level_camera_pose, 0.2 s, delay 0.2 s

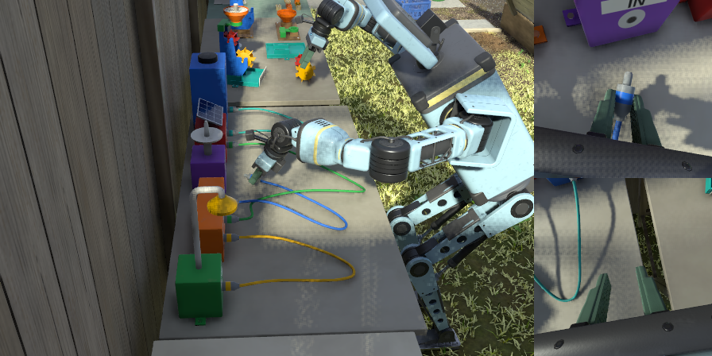R 129 812 2041, -43 90 -3, -5 1 100, 32. L -38 959 1497, -45 86 23, 44 -1 90, 19. Base. Camera 1802, 0 54 84, 100 0 0
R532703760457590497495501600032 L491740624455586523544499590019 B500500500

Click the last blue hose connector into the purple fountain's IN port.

L487738631455589503506499600000
